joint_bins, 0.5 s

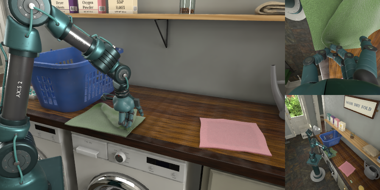R joints -11 9 127 -7 32 -32, 442 114 957, 18 14 -97, 67 71 22, 0, tips 0 -16 142, 35 78 145, 12 0 145, -12 -11 141, -35 78 145. Camera 184 -734 1418, 34 87 -35, 93 -36 0

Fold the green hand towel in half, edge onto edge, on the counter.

115 126 95 136 170 138 0 128 128 128 128 128 128 128 128 128 128 128 128 128 128 128
